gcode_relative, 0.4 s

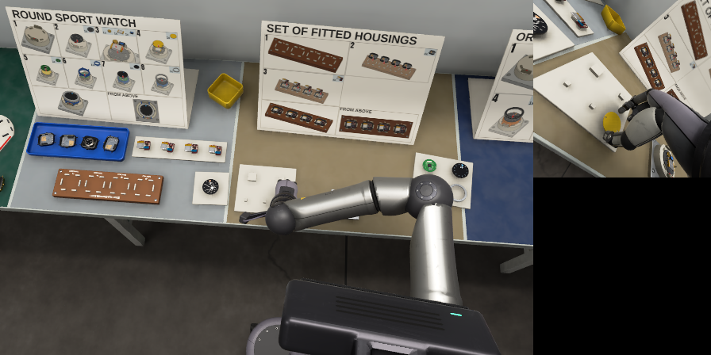R 448 73 24, 0 0 -100, 98 -20 0, 24, tips 13 14 104, 13 65 105, 5 37 62, -8 34 56. Base. Camera 65 110 1165, 36 0 -93, -3 -100 -1

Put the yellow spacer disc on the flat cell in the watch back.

G91 G1 X0.0 Y0.0 Z0.0 A0.0 B0.0 C0.0 S16.2
M100 (thumb) 0.1 5.9 -0.2
M100 (index) 0.0 -6.5 0.0
